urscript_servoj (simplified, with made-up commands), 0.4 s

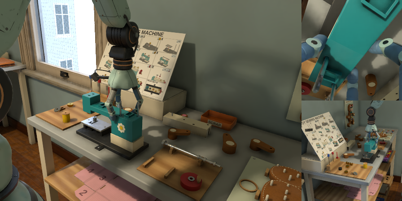R joints -6 19 118 -2 35 7, 402 47 111, 0 0 -100, 100 1 0, 56, tips 0 -45 147, 27 17 145, -26 17 145. Torso joints 271. Base. Camera -125 -429 435, 76 53 -37, 58 -81 5
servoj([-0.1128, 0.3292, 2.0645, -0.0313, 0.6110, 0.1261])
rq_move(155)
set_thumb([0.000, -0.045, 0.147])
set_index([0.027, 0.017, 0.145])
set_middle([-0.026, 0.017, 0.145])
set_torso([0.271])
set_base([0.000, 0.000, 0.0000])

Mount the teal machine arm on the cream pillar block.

servoj([-0.1119, 0.3357, 2.0576, -0.0295, 0.6134, 0.1247])
rq_move(150)
set_thumb([0.000, -0.047, 0.147])
set_index([0.029, 0.019, 0.145])
set_middle([-0.028, 0.018, 0.145])
